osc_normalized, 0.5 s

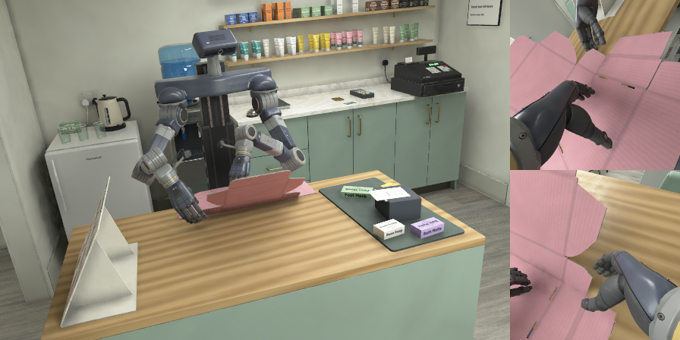R 572 -192 905, -37 46 -81, 93 14 -34, 66, tips 15 6 125, 21 89 126, 4 84 126, -12 85 122, -28 85 110. L 444 -24 889, 2 -1 -100, -86 50 -2, 96, tips 15 11 123, 21 -104 125, 4 -105 126, -13 -105 122, -28 -103 103. Base. Camera 1957 -285 1555, -91 20 -35, 25 97 -8

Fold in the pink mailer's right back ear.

[-0.009, 0.025, -0.022, -0.248, -0.004, 0.098, -0.10, 0.002, 0.028, 0.001, 0.006, -0.034, 0.001, 0.000, 0.003, 0.000, 0.000, 0.000, 0.000, 0.002, -0.007, 0.001, 0.031, 0.059, 0.006, 0.004, 0.006, -0.263, -1.00, 0.000, 0.000, 0.000, 0.000, 0.000, 0.000, 0.000, 0.000, 0.000, 0.000, 0.000, 0.000, 0.000, 0.000, 0.000, 0.000, 0.000, 0.000]
